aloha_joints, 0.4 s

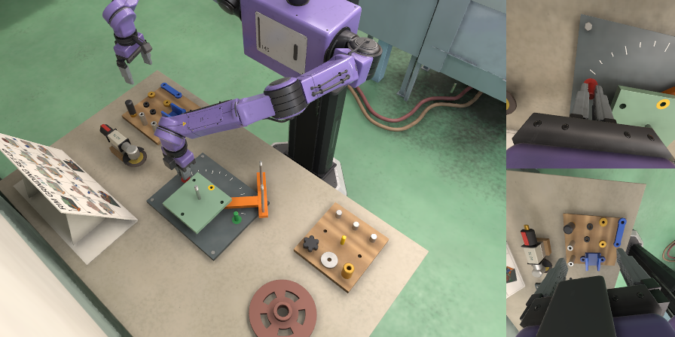R joints 152 74 34 115 71 108 -106, 432 -360 1022, 0 0 -100, -97 -26 0, 94. L joints 102 -4 55 59 -37 -78 76, 563 -34 870, 0 0 -100, -1 100 0, 13. Torso joints 741. Base. Camera 939 661 1965, -40 -40 -82, -67 74 -4
[1.772, -0.069, 0.953, 1.037, -0.651, -1.370, 1.324, 0.13, 2.660, 1.291, 0.591, 2.012, 1.235, 1.877, -1.849, 1.00, 0.741, 0.000, 0.000, 0.000]

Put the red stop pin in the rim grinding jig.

[1.773, -0.070, 0.951, 1.041, -0.652, -1.367, 1.326, 0.34, 2.661, 1.291, 0.591, 2.012, 1.235, 1.878, -1.849, 1.00, 0.741, 0.000, 0.000, 0.000]
